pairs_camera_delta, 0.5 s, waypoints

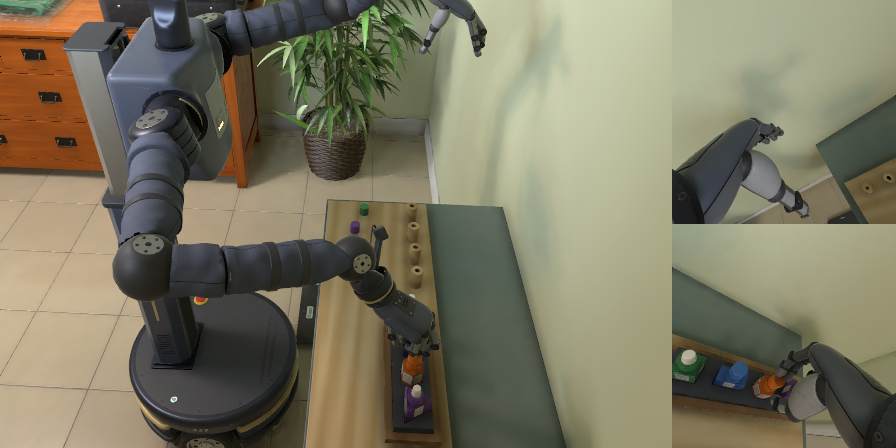R 130 215 1026, -1 75 66, 95 22 -23, 27, tips 15 26 124, 24 68 126, 7 68 125, -10 40 65, -21 40 59. L 248 -377 1236, -2 75 66, -100 -3 1, 96, tips 15 12 123, 21 -106 124, 4 -106 125, -13 -107 122, -28 -104 102. Base. Camera 985, 2 -75 -66

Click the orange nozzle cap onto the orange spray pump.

R: position x=-5 y=+11 z=+12 rotation rx=+0.0 ry=-0.1 rz=+0.1 grip=+1 thumb thumb_x=+0 thumb_y=+0 thumb_z=+0 index index_x=+0 index_y=+0 index_z=+0 middle middle_x=+0 middle_y=-1 middle_z=+0 ring ring_x=+0 ring_y=+0 ring_z=+0 little little_x=+0 little_y=-1 little_z=+1 | L: position x=+0 y=+0 z=+0 | base forward=+0 left=+0 turn_left=+0.0
